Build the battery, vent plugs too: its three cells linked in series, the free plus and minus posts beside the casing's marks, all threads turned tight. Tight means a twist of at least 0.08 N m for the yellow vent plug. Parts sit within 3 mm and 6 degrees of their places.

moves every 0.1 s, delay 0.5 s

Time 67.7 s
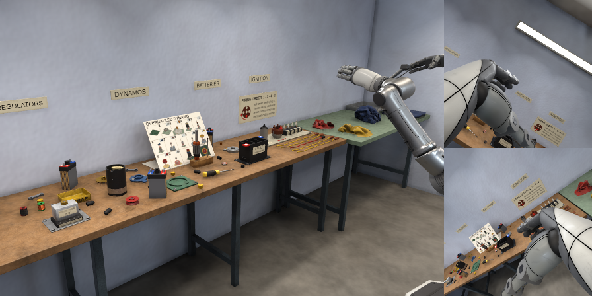C517 R760537732415534461463513592104t509490633i525612635m507613635r489613631e872580730 L633537615508516598591539486104t509510633i525388635m506387635r489387631e684606516

L501498499
hold
hold
hold
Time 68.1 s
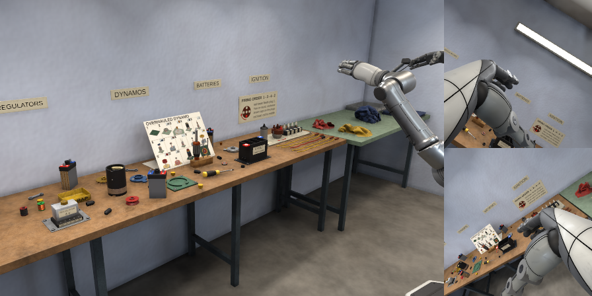C517 R760533732415534461463513592104t509490633i525612635m507613635r489613631e873575729 L633533615508516598591539486104t509510633i525388635m506387635r489387631e685601516

L502498500
L503497502502501498500
L504495504505503495500
L505493507509504491500e497501503
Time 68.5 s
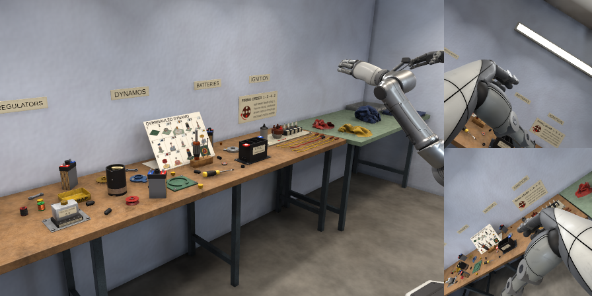C517 R760532732415534461463513592104t509490633i525612635m507613635r489613631e873575729 L633532615508516598591539486104t509510633i525388635m506387635r489387631e685601516

L506490509512506487500e496500503
L508488511515508484500e495500504
L509486512518510480500e495502506
L509485514520512476500e493501508
L507484514522514472500e492501509
R501499499 L505484513524516468500e492501510
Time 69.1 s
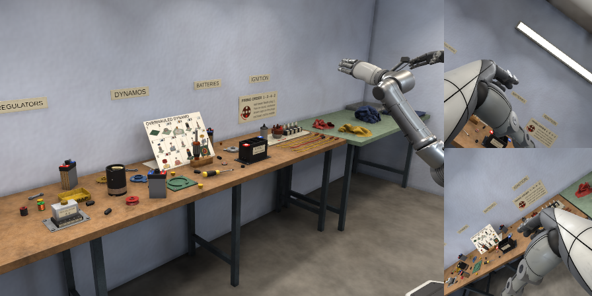C517 R760532732415534461464513592104t509490633i525612635m507613635r489613631e872575729 L634530617512509599593533485104t509510633i525388635m506387635r489387631e684601517

L503485512525518465500e492502510
L500487512526520461500e491502511
L496491512527522457500e490502512
L492495512528523454500e490501512
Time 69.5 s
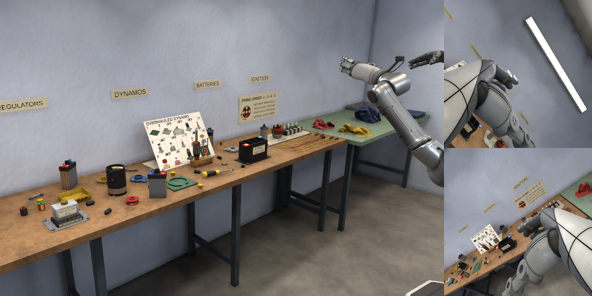C517 R760532732415534461464513592104t509490633i525612635m507613635r489613631e872575729 L637524622524479595597511477104t509510633i525388635m506387635r489387631e682601519

L487501512528524452500
L484507513528525450500
L482515516528526448500e490498511
L481522518528526447500e489497511
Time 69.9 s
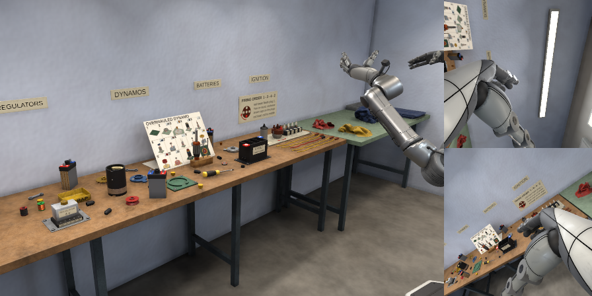C517 R760532732415534461464513592104t509490633i525612635m507613635r489613631e872575729 L638516627525436573584477451104t509510633i525388635m506387635r489387631e678602523

L482529520528525446500e490498512
L483536523527524446500e490498512
L486542525527522446500e490497512
L489546525527520447500e490497511
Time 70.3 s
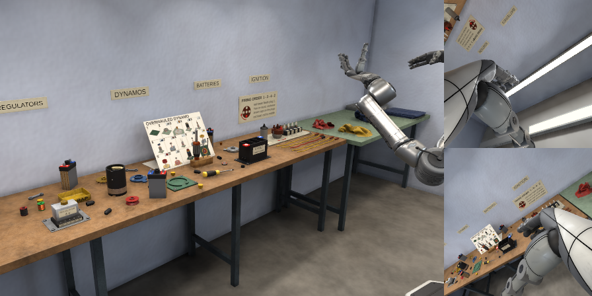C517 R760532732415534461464513592104t509490633i525612635m507613635r489613631e872575729 L631515631487408536537462415104t509510633i525388635m506387635r489387631e675603529

L494549525527517448500e490496511
L498551524526514450500e491496511
L502551523525511452500e491496511
L505550521523508455500e492497510
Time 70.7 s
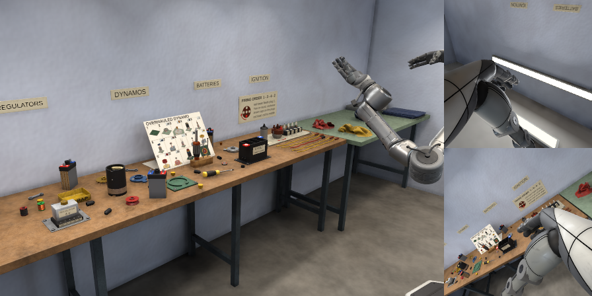C517 R760532732415534461464513592104t509490633i525612635m507613635r489613631e872575729 L620528639430430516483495402104t509510633i525388635m506387635r489387631e671604534

L508548518522505458500e492497510
L509546515520502461500e493497509
L510542512518500465500e493497509
L511538509516498468500e494497509
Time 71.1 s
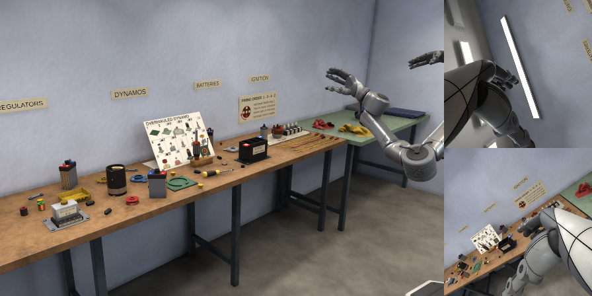C517 R760532732415534461464513592104t509490633i525612635m507613635r489613631e872575729 L615551650403488521476550417104t509510633i525388635m506387635r489387631e668603539

L510534506514497472500e495498508
L510529504512496476500e495498507
L509525503509495481500e495498507
L507520502507495485500e496499506
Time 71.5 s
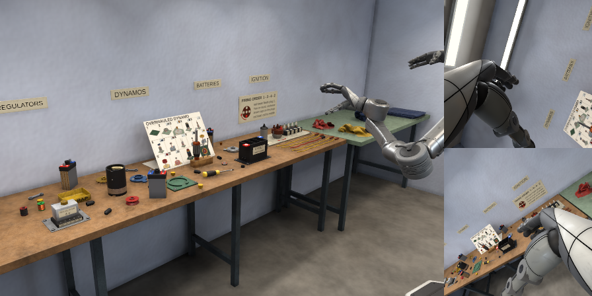C517 R760532732415534461464513592104t509490633i525612635m507613635r489613631e872575729 L618574658413537533511579439104t509510633i525388635m506387635r489387631e665603543

L505515500506496488500e497498505
L504510499504498492500e498499503
L503505499502499495500e498499503
L502501499e499500503
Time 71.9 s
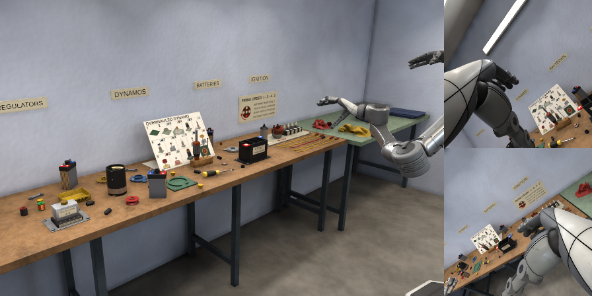C517 R760532732415534461464513592104t509490633i525612635m507613635r489613631e872575729 L623590662432561541546578458104t509510633i525388635m506387635r489387631e664602545

Le499500503
hold
hold
hold
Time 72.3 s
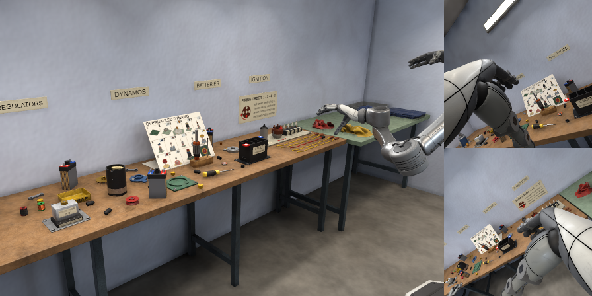C517 R760532732415534461463513592104t509490633i525612635m507613635r489613631e873575729 L625598663442569543561572468104t509510633i525388635m506387635r489387631e663602546

hold
hold
L501498498
hold
hold
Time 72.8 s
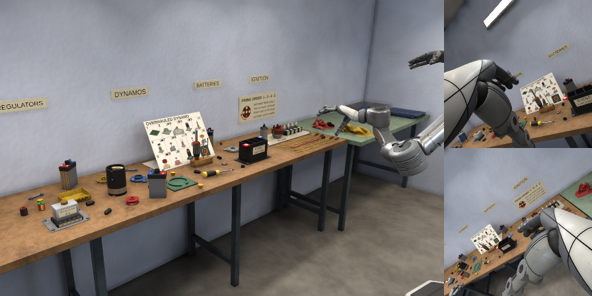C517 R760532732415534461463513592104t509490633i525612635m507613635r489613631e872575729 L626598663443570543563571468104t509510633i525388635m506387635r489387631e663602547

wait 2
R499498497498500502500
R497497494495499504500e498501500
R493495491490499506500e500500500
R490492488486498508500e499499501 L501499499
R488490485481497511500e499500500
R487489483476497513500e498501500
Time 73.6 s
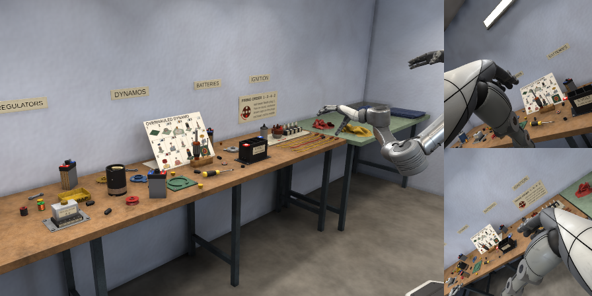C517 R760532732414534461463514592104t509490633i525612635m507613635r489613631e872575729 L626598662443570543563571468104t509510633i525388635m506387635r489387631e663601546

R487487482471496514500e498501500
R487485482466495515500e499502500
R488484483460495515500e499501500
R490484486455494515500e499502499
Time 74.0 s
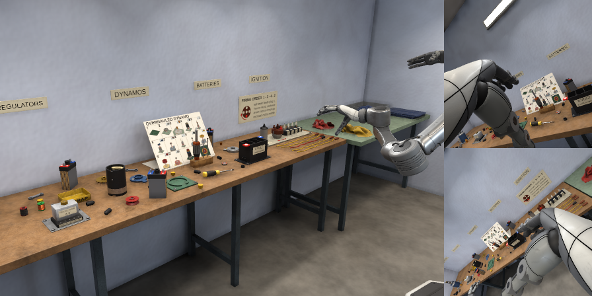C517 R756529728413519455460524588104t509490633i525612635m507613635r489613631e872575729 L626598662443570543563571468104t509510633i525388635m506387635r489387631e663601546

R491485491450493515500e499503499
R493487498445492514500e499503500
R494491504440492514500e499503500
R495496512437491513500e499503499
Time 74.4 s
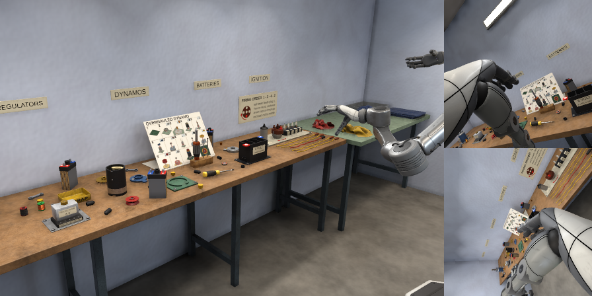C517 R750522721416480450448551568104t509490633i525612635m507613635r489613631e872575730 L626598663443570543563571468104t509510633i525388635m506387635r489387631e663601547

R496502518434491513500e498504499
R497511525432491513500
R498519529431491514500
R499527533431492515500e499505499
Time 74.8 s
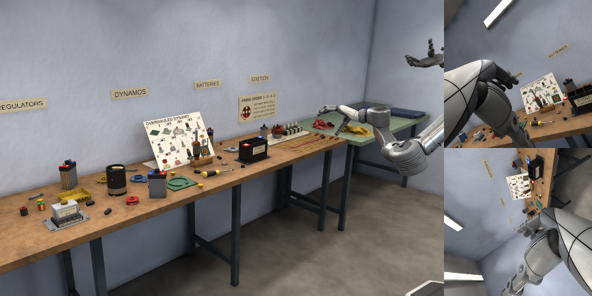C517 R747515719429434476430570514104t509490633i525612635m507613635r489613631e872575729 L626598662443570543563571468104t509510633i525388635m506387635r489387631e663601546

R500537535431495516500e499505499
R502544535433497518500e500504499
R506551534436500519500e500502499
R509555531439503521500e501500500
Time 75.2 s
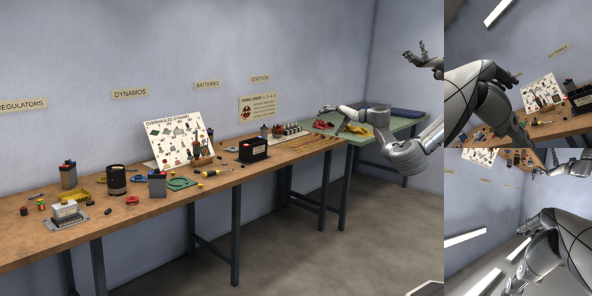C517 R745516731441429538422536448104t509490633i525612635m507613635r489613631e873575729 L626598662443570543563571468104t509510633i525388635m506387635r489387631e663601546

R513558528443507521500e501501500
R517558525448510521500e501501499
R520558521454513521500e501502499
R523556517460516520500e500501500
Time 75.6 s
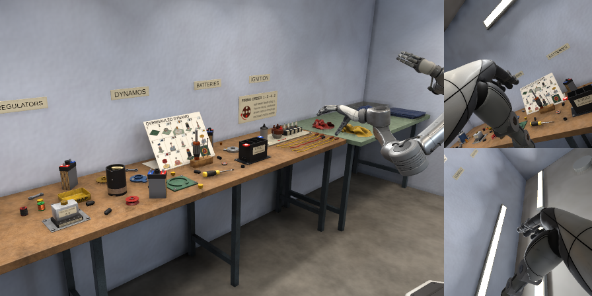C517 R745535748448479583428459445104t509490633i525612635m507613635r489613631e873576729 L626598662443570543563571468104t509510633i525388635m506387635r489387631e663601546

R526553513465517518500e500502499
R527547510471518516500e500500500
R526541507476518514500e499500501
R525536505481517512500e498500501
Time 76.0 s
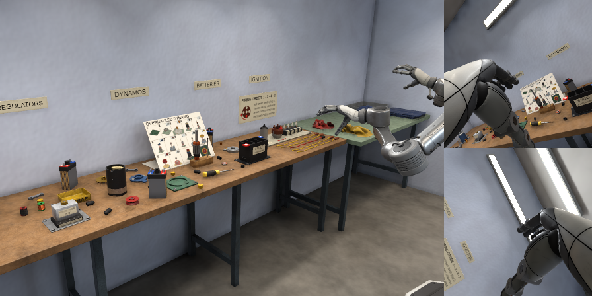C517 R751561760454533582446416504104t509490633i525612635m506613635r489613631e874577728 L626598662443570543563571468104t509510633i525388635m506387635r489387631e663601546

R523530504485515510500e499501500
R520523502489513508500e499499501
R516517500492510506500e498500501
R511510500495507504500e498502500
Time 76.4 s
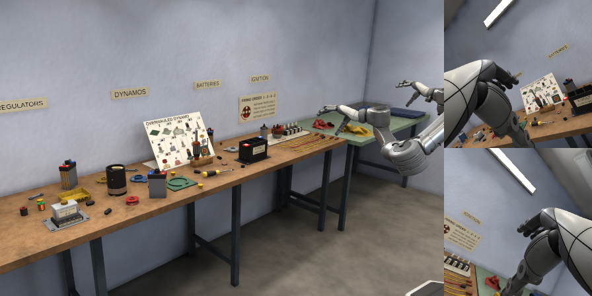C517 R761584765460559570475420554104t509490633i525612635m506613635r489613631e875577727 L626598662443570543563571468104t509510633i525388635m506387635r489387631e663601546

R506505500497504502500e498502500
Re498500501
hold
hold
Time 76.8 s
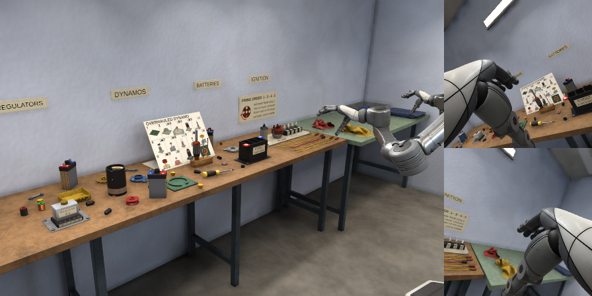C517 R770596766464567565499431572104t509490633i525612635m506613635r489613631e876577727 L626598662443570543563571468104t509510633i525388635m506387635r489387631e663601546

hold
hold
hold
R502498498
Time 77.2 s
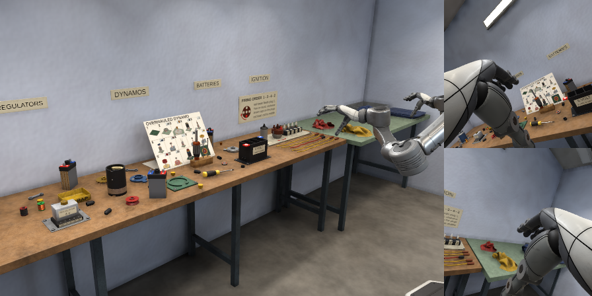C517 R772599766466569564505434575104t509490633i525612635m506613635r489613631e876577727 L626598662443570543563571468104t509510633i525388635m506387635r489387631e663601546

hold
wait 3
Lr500504501
Lr499525499
Li501500500r499561478
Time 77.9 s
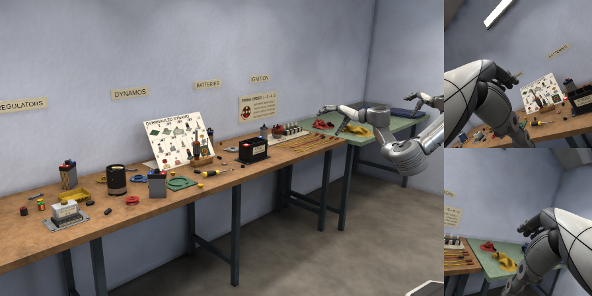C517 R773598766466569564505434575104t509490633i525612635m506613635r489613631e876577727 L626598662443570543563571468104t509510633i525388635m506387635r489387631e663601547

Lr501561450
Lr502534446
Lr502508466
Lr500500489
Lr500500496
hold
